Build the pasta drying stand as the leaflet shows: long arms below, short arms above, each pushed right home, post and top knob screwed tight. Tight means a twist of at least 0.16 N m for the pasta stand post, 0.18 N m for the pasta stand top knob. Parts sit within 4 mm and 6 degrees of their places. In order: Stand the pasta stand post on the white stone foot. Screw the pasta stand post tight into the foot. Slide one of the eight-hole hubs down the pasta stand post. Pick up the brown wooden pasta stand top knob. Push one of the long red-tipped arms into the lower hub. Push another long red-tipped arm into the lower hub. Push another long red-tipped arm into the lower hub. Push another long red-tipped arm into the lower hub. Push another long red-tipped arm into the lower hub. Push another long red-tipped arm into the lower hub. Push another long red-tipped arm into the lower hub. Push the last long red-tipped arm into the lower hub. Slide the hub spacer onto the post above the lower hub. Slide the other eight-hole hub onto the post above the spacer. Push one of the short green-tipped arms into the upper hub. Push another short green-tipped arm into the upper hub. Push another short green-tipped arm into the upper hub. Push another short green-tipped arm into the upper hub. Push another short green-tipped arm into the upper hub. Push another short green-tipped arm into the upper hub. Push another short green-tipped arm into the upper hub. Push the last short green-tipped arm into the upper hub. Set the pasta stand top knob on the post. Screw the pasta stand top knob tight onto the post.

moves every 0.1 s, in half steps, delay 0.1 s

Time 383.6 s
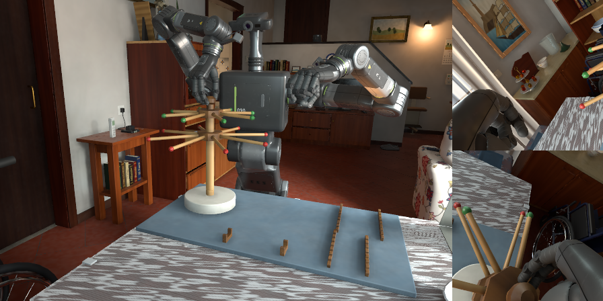C514 R487521510522597514421526445031t514523624i524569625m507570625r490542556l478542551e446455575 L549521466463591479579542544007t517469606i518437608m506457574r490460566l479461560e642522527

R499498509502628501500t503512498r500501499e534518453
R499500509501628498500
R500500507501626498500
R500498507500594500500
R500498504500548500500
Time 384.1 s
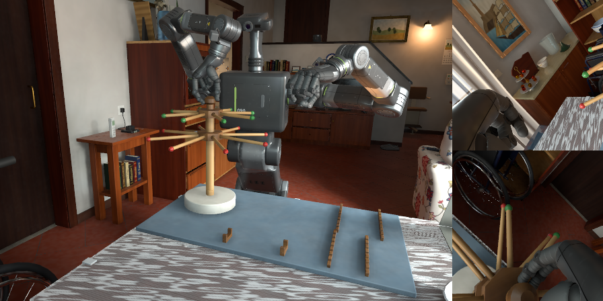C514 R487521510523597489413526542031t515523625i524569625m507570625r490543556l478542551e454458567 L549521466463591479579542544007t517469606i518437608m507457574r490460566l479461560e642522527

hold
hold
Rt501510498i499495499
R499500502500498500500t501505499i500498499m500498499
R499500502500494500500t500499500i500501500m500501500
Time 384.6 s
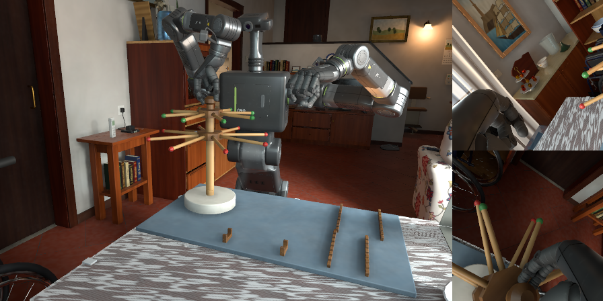C514 R487521510521597486418526552032t515523625i524570625m506570625r490543556l478542551e455458567 L549521466463591479579542544007t517469606i518437608m506457574r490460566l479461560e642522527

R499498502500488500500
R497498501501470498500t500498500i500502500m500502500
R497498501500448500500t500498500i500502500m500502500e486498508
R497500501500416500500t500496500i500504500m500504500
R498498499498392499500t500497500r500499501l500499501
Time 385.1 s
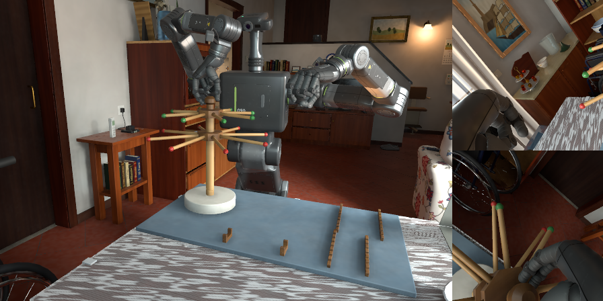C514 R488521510525597494406525522038t515520625i524573625m506573626r490543556l478542551e452458568 L549521466463591479579542544007t517469606i518437608m507457574r490460566l479461560e642522527

R498498499500376500500m500502500r500499502l500499504e443514518
R499498497500374500500r500498506l500499503
R501498498500374500500t500501500r500499504l501499505e437526517
R503498499500374500500r500497504l501499504
R503498499498372499500r500498503l501499504e433542509
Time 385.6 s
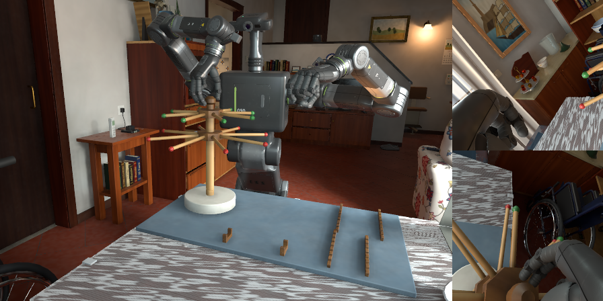C514 R488521510515597521442526423041t515519625i524575625m507575626r490540562l478539557e436464572 L549521466463591479579542544007t517469606i518437608m506457574r490460566l479461560e642522527

R504498500498372499500r500499503
R503498502500374500500
R502500504500374500500r500501502l500500501e454558490
R502498504500372500500
R502498504500372500500
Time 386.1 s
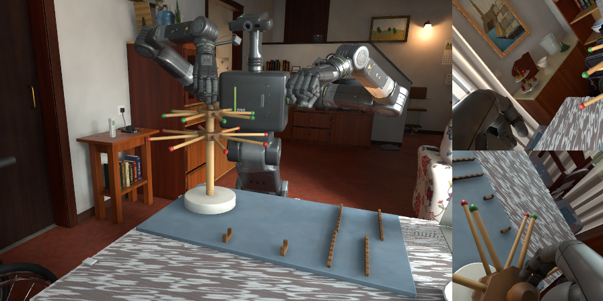C514 R488521510491596525530526408041t515519625i524575625m507575626r490540565l478539559e424477570 L549521466463591479579542544007t517469606i518437608m507457574r490460566l479461560e642522527

R503498507500372500500r500500501e487556468
R500498507501374498500
R502498508501374498500e511542460
R500500507501372498500
R500500507498372499500
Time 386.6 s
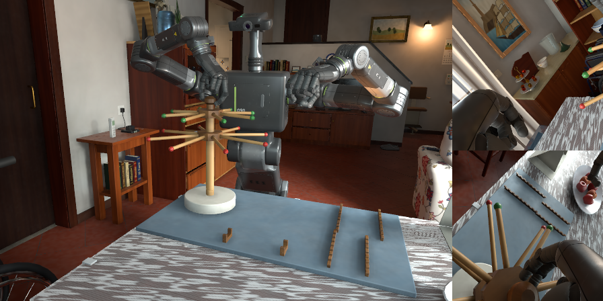C514 R488521510474596505595526482041t515519625i524575625m507575626r490540566l478539560e424489561 L549521466463591479579542544007t517469606i518437608m507457574r490460566l479461560e642522527

R497500508500372500500e540526452
R497498508500374500500e545518455
R496496507500372500500e548506462
R496498507500372500500e547476478
R494498506499372502500e548448492
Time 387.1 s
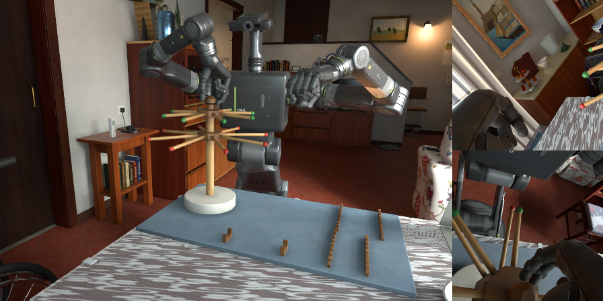C514 R488521510486597478552526581041t515519625i524575625m507575626r490540566l478539560e434492552 L549521466463591479579542544007t517469606i518437608m506457574r490460566l479461560e642522527

R494498506499372502500e547426508
R494498506500382500500e542432512
R495498504500422500500e528456508
R496498502500464500500
hold
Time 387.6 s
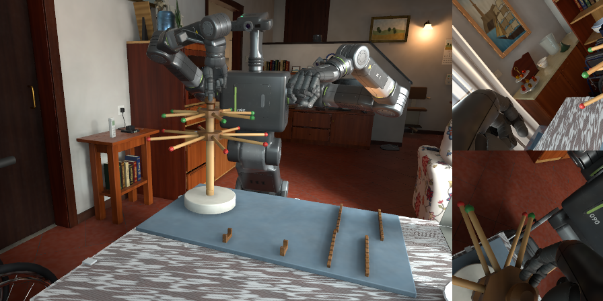C514 R488521510503597474490526596041t515519625i524575625m507575626r490540566l478539560e442480554 L549521466463591479579542544007t517469606i518437608m507457574r490460566l479461560e642522527

hold
hold
R501498503500502500500t500506500i500495500m500494500
hold
R498498503500502500500i500494500m500494500
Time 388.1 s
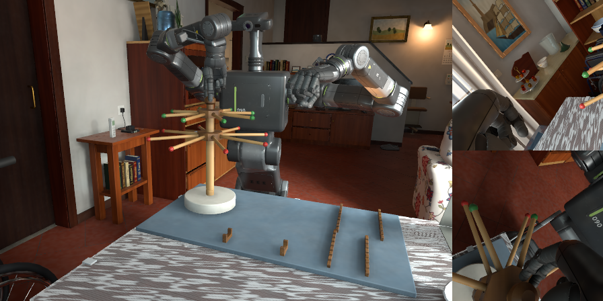C514 R488521510502597474490526596034t515523625i524571626m507571626r490540566l478539560e442480553 L549521466463591479579542544007t517469606i518437608m507457574r490460566l479461560e642522527

R498498503500504500500t500500499i500494500m500499500
R498498503500506500500t500505499i500498500m500497499
R499498502500512500500t501510498i499497499m500496498r500501498l501500498
R499498502500528500500t501514497i499496498m500494497r500500497
R501498503500552500500m499494498r500500497l501501497e492494509
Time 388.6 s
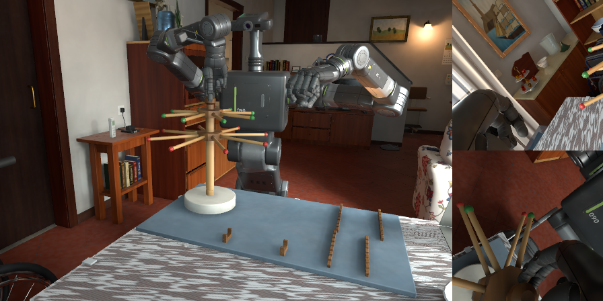C514 R488521510499597474504526597032t515524624i524570625m507571625r490540564l479539558e441480553 L549521466463591479579542544007t517469606i518437608m506457574r490460566l479461560e642522527

R501498503498584499500i499494499r500500497
R502496501498610499500m500493499r500500497l501500498e477484525
R502498501498622499500m500493498r500500497l500500498
R503498499500624500500e470476540
R503498499500626500500r500501497l500500498e463484540
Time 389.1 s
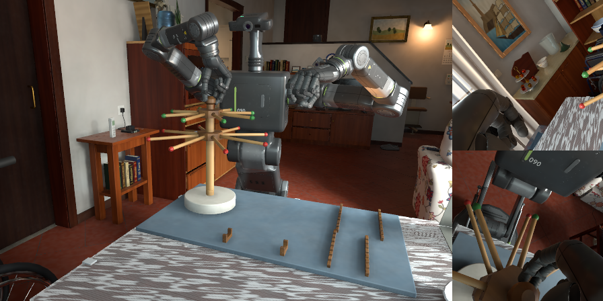C514 R488521510480597484574526562031t515524624i524570626m506570625r490540560l479540555e436476560 L549521466463591479579542544007t517469606i518437608m506457574r490460566l479461560e642522527

R501496498498628499500
R499498497498628499500t502512498r500501498l500501498
R497498498498628499500e482460558
R498498499500628500500r500501498l500501498
R497498498500626500500e515436562
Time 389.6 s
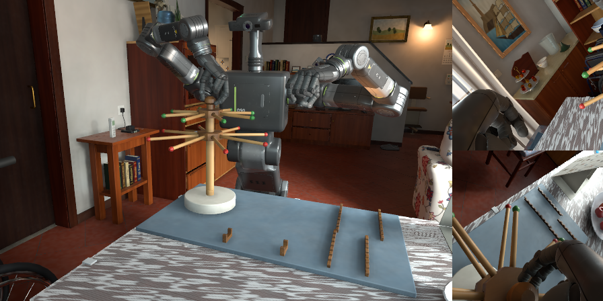C514 R488521510476596510590526465031t515524624i524570626m506570625r490541557l478541552e430469572 L549521466463591479579542544007t517469606i518437608m507457574r490460566l479461560e642522527

R497498498499626502500
R496498500497626501500r499502499l500501499e557420560
R494498501497622501500
R493498503500620500500e556450531
R493498503500620500500e533480504
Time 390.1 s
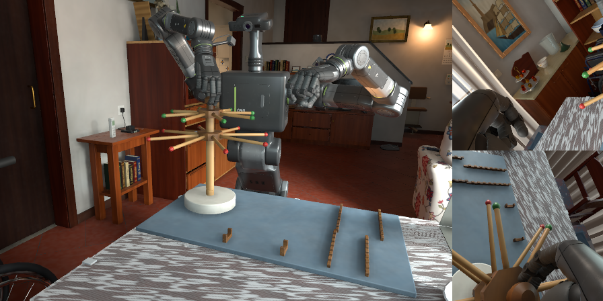C514 R488521510496596526516526405031t515524624i524570626m506570625r490543556l478542551e441453584 L549521466463591479579542544007t517469606i518437608m507457574r490460566l479461560e642522527

R493498503500620500500e513502483
R493498503500622500500e505514465
R495498504500626500500e504526448
R494498506499626502500e523516453
R496498507500626500500e537510457
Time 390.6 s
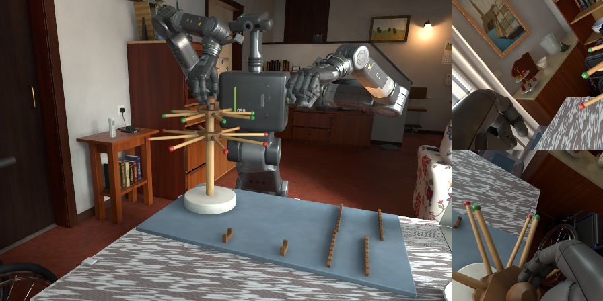C514 R487522510520597516427526437031t515524625i524570626m506570625r490543556l478542551e444456577 L549521466463591479579542544007t517469606i518437608m507457574r490460566l479461560e642522527

R497498508502628501500e543506459
R497498508501628498500e540510456
R497498508500628500500
R499498509500628500500
R500498507502594501500
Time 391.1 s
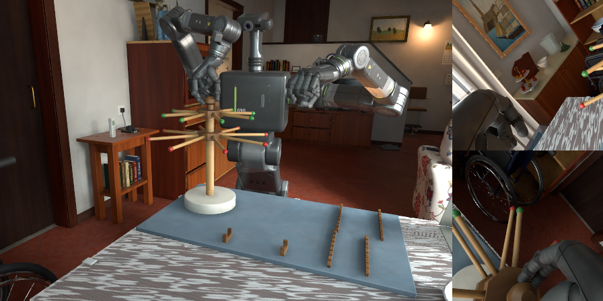C514 R487521510524597490410526534031t513524624i524570626m506570625r490543556l478542551e454456569 L549521466463591479579542544007t517469606i518437608m506457574r490460566l479461560e642522527

R500498504501546498500t505512498m500495499
R498498503501512498500
hold
Rt507513497
Rt504509498i499496499m500497499
Rt501502500i500499500m500499500
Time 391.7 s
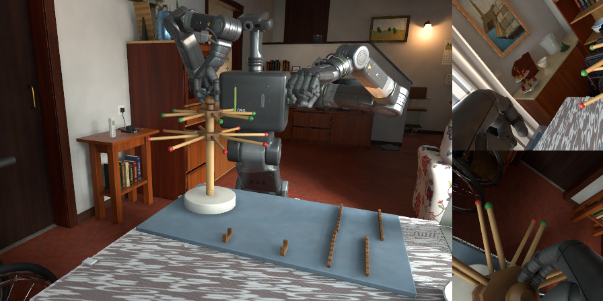C514 R488521510521597486418525552031t514524625i524570626m506570625r490543556l478542551e456457567 L549521466463591479579542544007t517469606i518437608m507457574r490460566l479461560e642522527

R499500502498498499500t498499500i500501500m500501500
R499498502498494499500t499499500i500502500m500502500
R499498502502484501500t499498500i500502500m500502500
R500498500504462509500t500498500i500503500m500503500
R500498500507440519500t500496500i500503500m500504500r500499502l500499501e517496499
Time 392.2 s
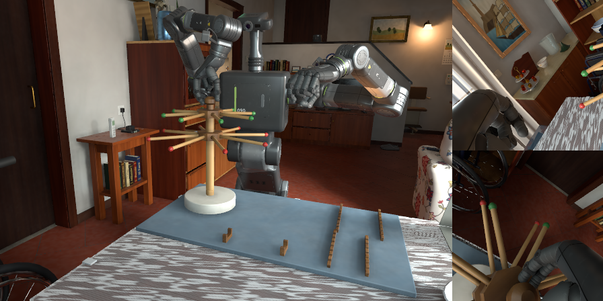C514 R487522510521597490412523542037t513521625i524573626m506572625r490543556l478542551e456457567 L549521466463591479579542544007t517469606i518437608m506457574r490460566l479461560e642522527

R503498499506424525500t501497500m500502500r501496504l501497503
R503498502504418527500m500501500r500499505l500499504
R503498502502418527500t502500500r500499503l501499503e504488517
R502498504498432522500r500501505l501499506
R501498503498460515500
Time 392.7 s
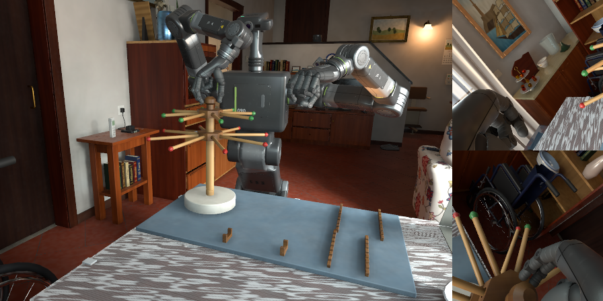C514 R488522510502600501402502480042t515518625i524575626m506575625r490541561l479539556e458455570 L549521466463591479579542544007t517469606i518437608m506457574r490460566l479461560e642522527

hold
R499498502500498500500r500500502
hold
Rt500502500i500498500m500499500r500499502
R500498504t500506500i500494500m500495500
hold
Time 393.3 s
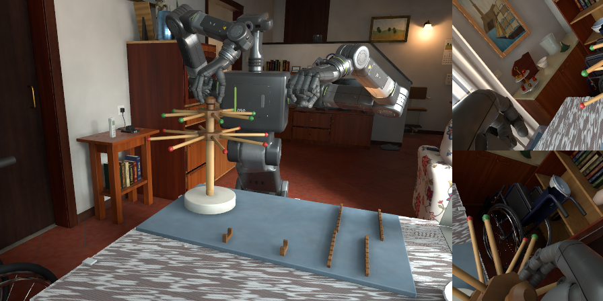C514 R488522510500600500404500473040t515519625i524574626m506574625r490541566l479539559e457454570 L549521466463591479579542544007t517469606i518437608m506457574r490460566l479461560e642522527

R501498503t500506500i500494500m500495500
Rt500505500i500498500m500495500
Rt500504499i499497499m500498499
Rt501515496i498491498m500493497r500500498l500501499
Rt503526491i498486496m500488495r500500497l500500497
Rt503531488i498483495m499485494l501500497
R500498504500512500500r500500497l501500497
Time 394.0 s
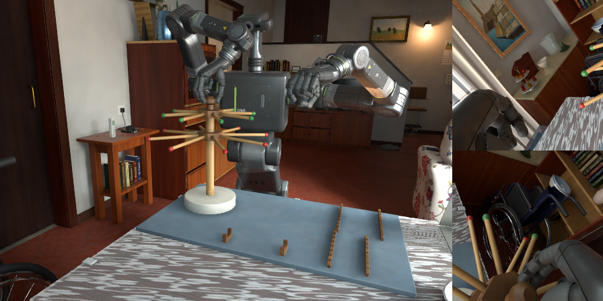C514 R488522510500600500404500474029t515526624i524569626m506570625r490540564l479539557e458454570 L549521466463591479579542544007t517469606i518437608m507457574r490460566l479461560e642522527

R498498503500530500500t503530489i498482495m500484494r500500497
R499498502500542500500t504530489l500500498
R499498502500546500500r500500497l500500498
R498498503500546500500
R500498504500546500500t510530489i496484495r500500497l500501498e530506483
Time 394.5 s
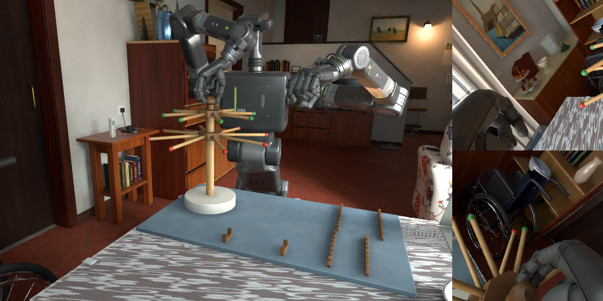C514 R488522510500600500400500504027t510526624i526567625m507570625r491540560l479539554e463456566 L549521466463591479579542544007t517469606i518437608m507457574r490460566l479461560e642522527

R500498504500548500500
R500498504500548500500t512530489m498483494r499501498l500501498
R500498504498548499500e509520475
R500498504498546499500e499524471
R498498506501536498500t513530489r500501499l500501499
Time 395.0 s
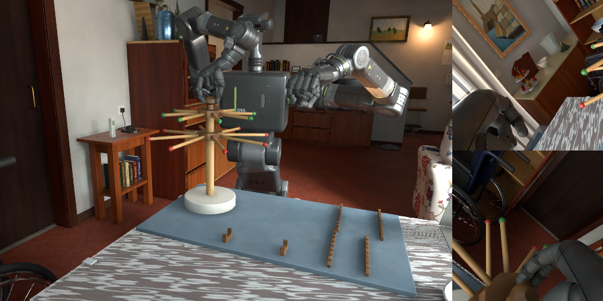C514 R488522509499600499409500542027t510527624i526567625m506570625r490541557l479540551e467459561 L549521466463591479579542544007t517469606i518437608m507457574r490460566l479461560e642522527

hold
hold
Rt513531489r500502499
hold
Rt509521494i497489497m500489496r500501500
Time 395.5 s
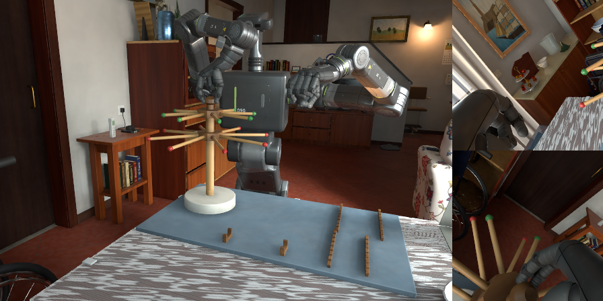C514 R488522509500600500413500549027t513526624i526567625m506570625r490543556l478541551e467460560 L549521466463591479579542544007t517469606i518437608m507457574r490460566l479461560e642522527

Rt502505499i499497499m500497499r500499500
R501498506500500500500t499499500i500501500m500501500
R501498506500498500500t499499500i500501500m500501500r500499500
R500498504498490499500t499499500i500501500m500502500
R499498502498472499500t499498500i500501500m500502500
R498498503500456500500t501493500i499506500m500506500r500499502l500499501
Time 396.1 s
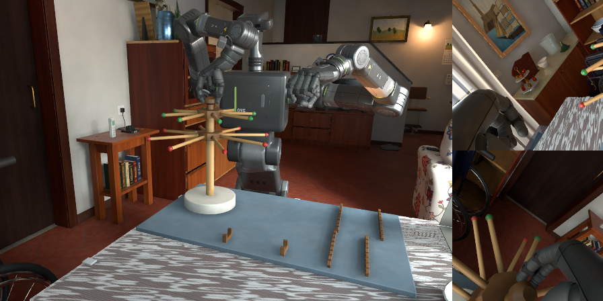C514 R488522510500600500409500542033t512523624i526571626m506573626r490542556l478541551e466459561 L549521466463591479579542544007t517469606i518437608m507457574r490460566l479461560e642522527

R498498503500448500500t502494500m500505500r500499504l500499503
R498498503500444500500t502496500i498504500m500502500l501498506
R499498502500444500500t502500500i498501500m500498500r500499506
R498498503500452500500i499499500
R498498503500472500500r500500504l500500502
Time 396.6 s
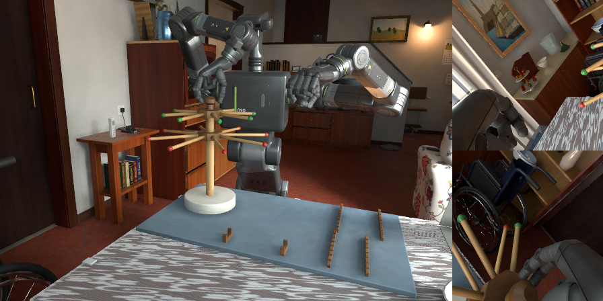C514 R488522510500600500400500499042t514519624i524576626m506575626r490540563l479539557e460457565 L549521466463591479579542544007t517469606i518437608m506457574r490460566l479461560e642522527

Rr500500502l500500502
Rr500500502
Rl500500502
Rt500501500i500497500m500498500
Rt500505500i500493500m500494500
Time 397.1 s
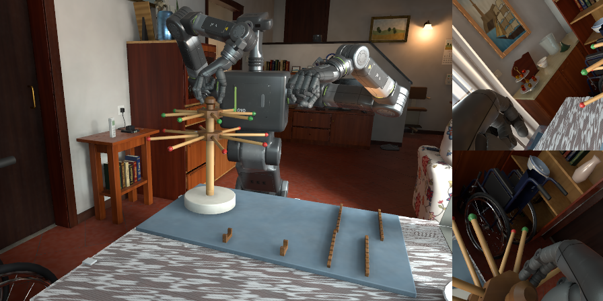C514 R488522510500600500400500494040t515519624i524574626m506574626r490540566l479539559e459457565 L549521466463591479579542544007t517469606i518437608m507457574r490460566l479461560e642522527

hold
Rt500505500i500493500m500494500
Rt500504500i499499499m500500499
Rt501507498i499494498m500496498
Rt502518495i498489497m500490496r500501498l500500498
Rt503528490i498483495m499484494r500500497l501500497
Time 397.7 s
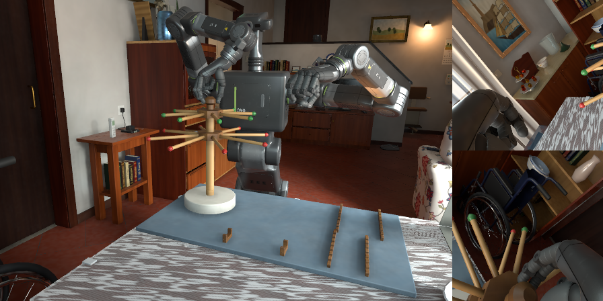C514 R488522510500600500400500494030t515524624i524569626m506570625r490540566l478539560e459457565 L549521466463591479579542544007t517469606i518437608m507457574r490460566l479461560e642522527

Rt503529490i498482495m499484494
Rr500500497l501501497
Rr500500497
Rl500500498
Rr500500497l500500498
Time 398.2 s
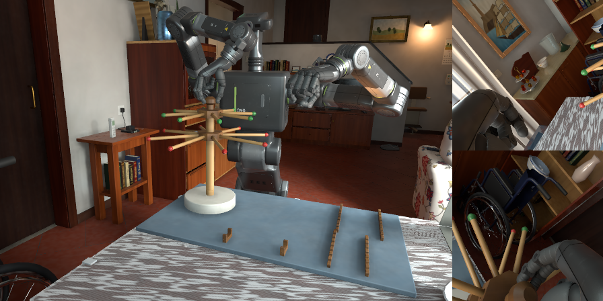C514 R488522510500600500400500494028t515526624i525568626m506568625r491540561l479540555e459457565 L549521466463591479579542544007t517469606i518437608m507457574r490460566l479461560e642522527

hold
Rr499501497l500501498
R499496502498510499500e512498500
R499496502498526499500
R501496503500538500500r500501499l500501498
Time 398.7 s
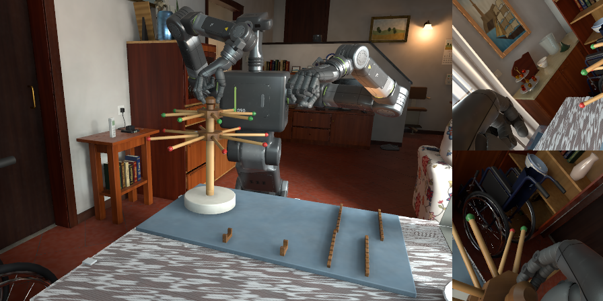C514 R488522510500600500400500505028t513526624i525567625m506569625r490541557l478541552e461457565 L549521466463591479579542544007t517469606i518437608m506457574r490460566l479461560e642522527

R501496503500542500500
R501496503500544500500
R500496504500544500500t509528490i496484495m500484494r500501499
R498496506500544500500
R500496507500544500500t513528490m499483494r500501499
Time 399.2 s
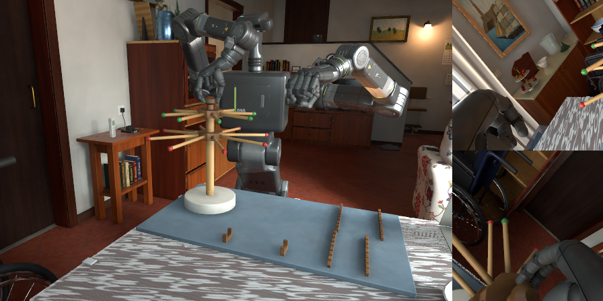C514 R488522510499600500408499539027t508526623i526566625m507569625r490542556l478542551e465460561 L549521466463591479579542544007t517469606i518437608m507457574r490460566l479461560e642522527

R501498506498534499500
Rt515528490i496484495
R501496503
R501496503501502498500t518528490i495483494e507498500
hold
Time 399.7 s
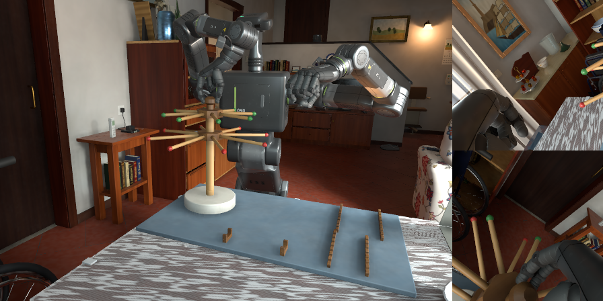C514 R488522510499600500412500548026t507527623i526567625m506569625r490543556l478542551e467460560 L549521466463591479579542544007t517469606i518437608m507457574r490460566l479461560e642522527

hold
Rt519529489i496482494
Rt512519495i498487497m500490497
Rt500505499i500496499m500499500
Rt496500500i500499500m500503501
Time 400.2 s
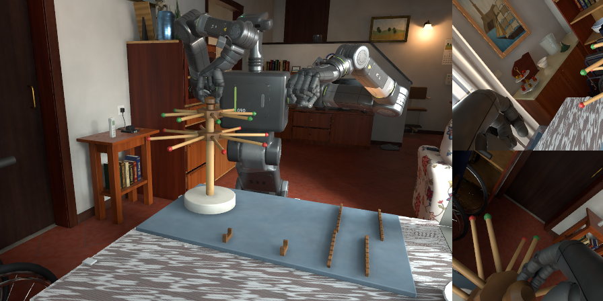C514 R488522510500600500413499549028t510526624i525570626m506568625r490543556l478542551e467460560 L549521467463591479579542544007t517469606i518437608m506457574r490460566l479461560e642522527

Rt497499499i500500499m500504500
Rt499498500i500500499m500503500
Rt500497500i500501500m500503500
Rt502493501i499505500m500506500r500499502l500499501
Rt504492501i499508500m501510500r500497503l501498505
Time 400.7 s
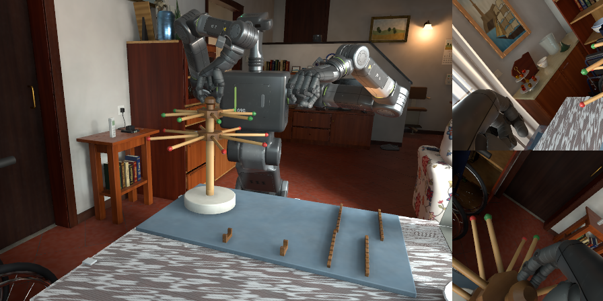C514 R488522510500600500413500549039t509521624i525574626m506575626r490542557l478541551e467460560 L549521466463591479579542544007t517469606i518437608m506457574r490460566l479461560e642522527

Rt505494501i499506500m501506500r500498506l500499504
Ri499502500m500501500r500499504l501498504
Rt503499500m500497500r500500503l500499504
Rr500500502l501499504
Rr500500502l500501503
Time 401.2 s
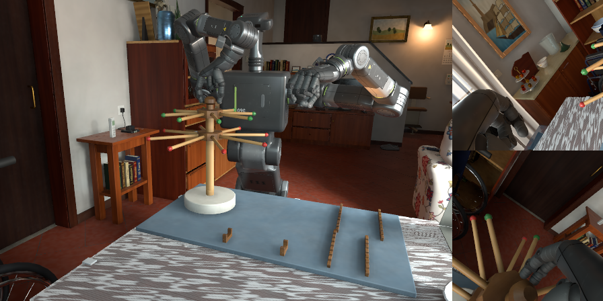C514 R488522510500600500413500549046t514516624i524578626m506578626r490540562l479539558e467460560 L549521466463591479579542544007t517469606i518437608m506457574r490460566l479461560e642522527

Rr500500502l500500502
R498492503r500500502l500500501
R498470503r500500502
R495448508498498499500
R483438523497490498500
R460444536493476496500
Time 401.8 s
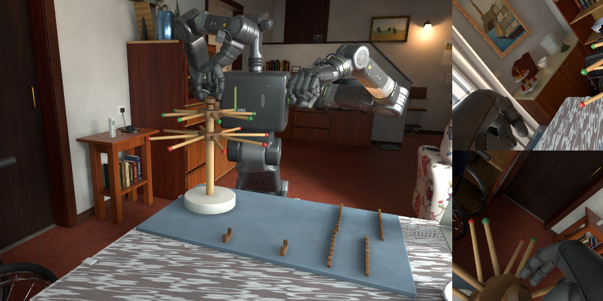C514 R488515510500600500412500548046t515516624i524578626m506577626r490540565l478539560e466458563 L549521466463591479579542544007t517469606i518437608m506457574r490460566l479461560e642522527

R427464548485456493500
R399482547480442490500e371478603
R389492529480432487500e359502602
R392494502480430487500
R400496479480430487500
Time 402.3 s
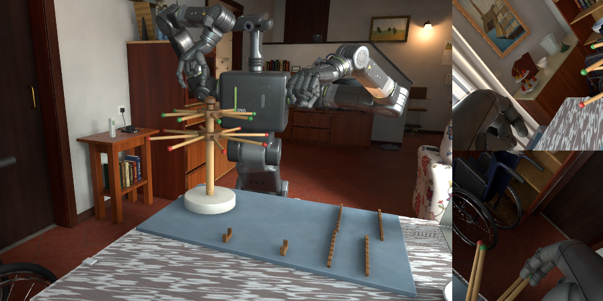C514 R468509518511599489401512507046t515516624i524578626m506577626r490540566l478539560e436455585 L549521467463591479579542544007t517469606i518437608m507457574r490460566l479461560e642522527

R408498463479432489500
R414500452480432490500
R418504446480430490500e414576538
R428512442481430488500e428576528
R435520442480430487500e439578518
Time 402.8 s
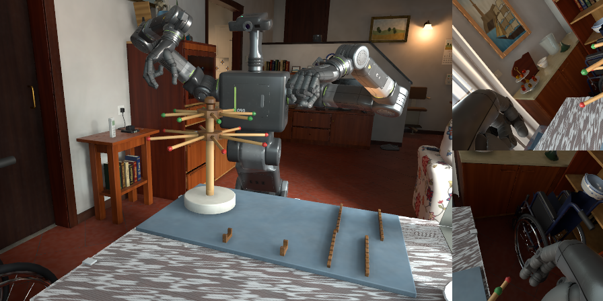C514 R448509507529594485416518448046t515516624i524578626m506577626r490540566l478539560e412473596 L549521466463591479579542544007t517469606i518437608m506457574r490460566l479461560e642522527

R446528444481430485500e450578508
R455536448481430485500
R467548455481430485500
R478560464481430485500
R488574474481430485500
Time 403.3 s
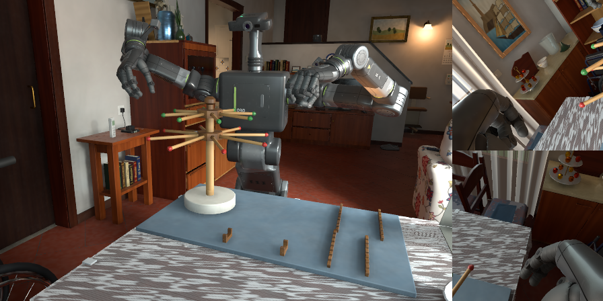C514 R437518495547588494463514408046t515516624i524578626m506577626r490540566l478539560e403492595 L549521466463591479579542544007t517469606i518437608m506457574r490460566l479461560e642522527

R501586487481432485500
R517602504482430484500e487576480
R531606515484438485500
R538590519489460491500
R534564517495482497500
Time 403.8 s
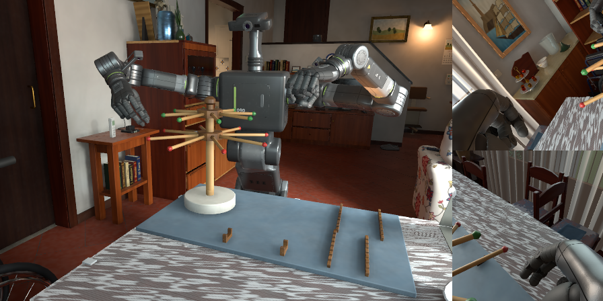C514 R440541494556582511517501402046t515516624i524578626m506577626r490540566l478539560e400509590 L549521466463591479579542544007t517469606i518437608m507457574r490460566l479461560e642522527

R522532514498494499500
hold
hold
hold
hold
hold
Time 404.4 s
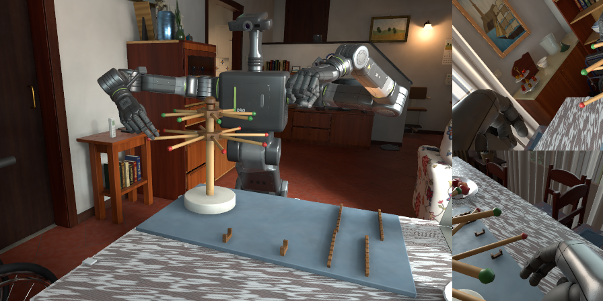C514 R443547496556582513522500402046t515516624i524578626m506577626r490540566l478539560e399511591 L549521466463591479579542544007t517469606i518437608m507457574r490460566l479461560e642522527

hold
R502496501
hold
R502498501
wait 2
R501512503
R500524504500502500500
R501526498
R503516492
